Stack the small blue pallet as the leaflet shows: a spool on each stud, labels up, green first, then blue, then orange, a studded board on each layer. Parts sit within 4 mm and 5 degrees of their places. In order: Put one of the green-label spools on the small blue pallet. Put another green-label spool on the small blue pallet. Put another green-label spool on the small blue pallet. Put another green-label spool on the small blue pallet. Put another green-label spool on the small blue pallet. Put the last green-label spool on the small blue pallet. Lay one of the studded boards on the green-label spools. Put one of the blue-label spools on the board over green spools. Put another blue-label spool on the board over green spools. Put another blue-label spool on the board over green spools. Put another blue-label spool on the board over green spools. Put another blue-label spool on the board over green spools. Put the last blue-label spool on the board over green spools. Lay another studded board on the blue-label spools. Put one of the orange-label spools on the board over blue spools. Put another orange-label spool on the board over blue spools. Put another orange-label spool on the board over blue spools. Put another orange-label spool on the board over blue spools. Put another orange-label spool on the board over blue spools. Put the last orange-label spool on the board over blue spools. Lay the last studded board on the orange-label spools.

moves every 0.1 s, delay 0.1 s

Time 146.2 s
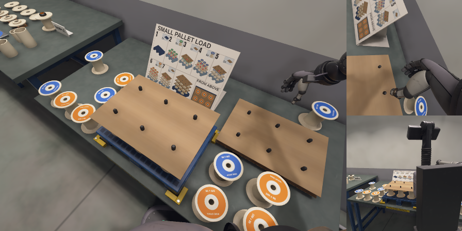C555 R602601344496599485501515599051t513507605i518571606m503571605r489572602e608558253

B541476499
B542475500
B536479500
B524486500
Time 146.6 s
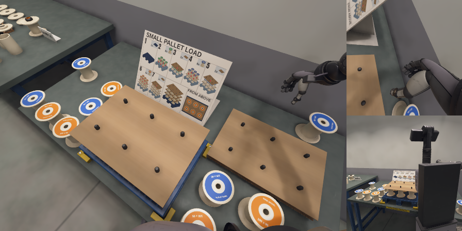C555 R602602343495599484500516599051t513507605i518571606m503571605r489572602e606558250

B510494499
hold
hold
hold
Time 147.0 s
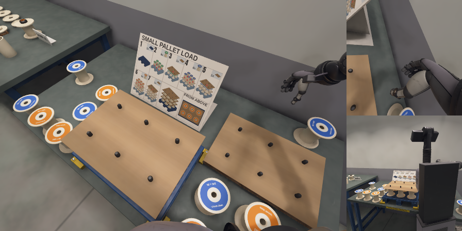C555 R601601343496599484500516599051t513507605i518571606m503571605r489572602e608558253

hold
hold
hold
hold
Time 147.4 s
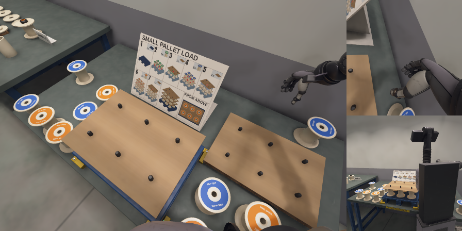C555 R602602343496599484500516599051t513507605i518571606m503571605r489572602e608558253

R507502498500499500500
R518505498501498499500
R533510496501496499500
R544513494502494498500
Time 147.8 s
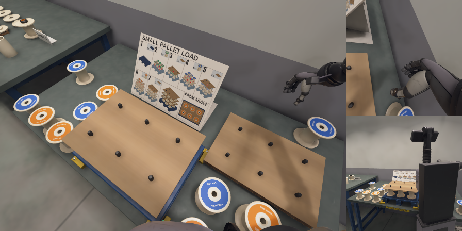C555 R606603343496599484499515599051t513507605i518571606m503571605r489572602e608558253

R553517493502492498500
R558520492503491497500
R561524492503491497500
R559526492503491497500
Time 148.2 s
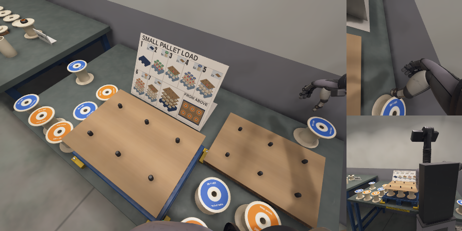C555 R625610341500599487489513599051t513507605i518571606m503571605r489572602e609561253

R552527493503492497500
R542527494502494497500
R528524496501496498500
R515520498
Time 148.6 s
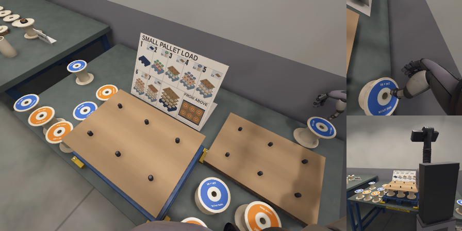C555 R642619339503599490482511598051t513507605i518571606m503571605r489572602e606565260

R505512499
hold
hold
R499499499
